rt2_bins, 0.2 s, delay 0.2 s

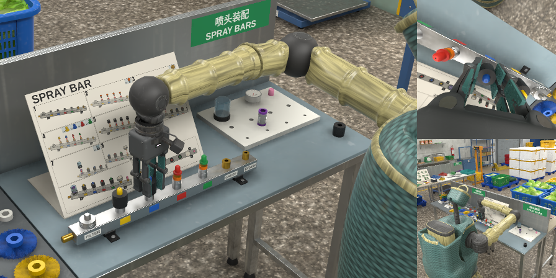R 629 207 88, 0 0 -100, -4 100 0, 30. Base. Camera -344 1092 1050, 56 -63 -54, -72 -69 4

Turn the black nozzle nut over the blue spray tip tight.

0 128 128 128 129 128 49 209 128 128 128
